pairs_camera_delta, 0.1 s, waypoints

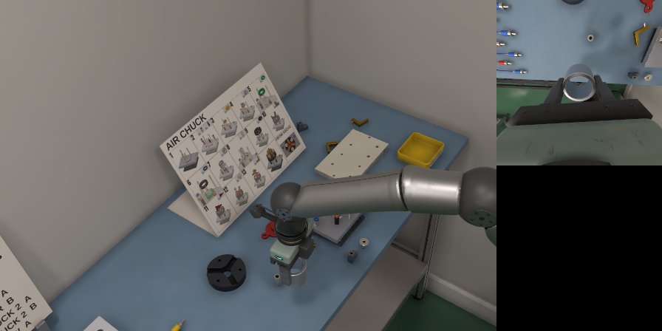R 101 230 1331, 9 71 69, 51 -63 58, 57. Base. Camera 1256, -9 -71 -70

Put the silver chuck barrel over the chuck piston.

position x=+11 y=-26 z=+8 rotation rx=+0.1 ry=-2.0 rz=-2.4 grip=-11 | base forward=+0 left=+0 turn_left=+0.0
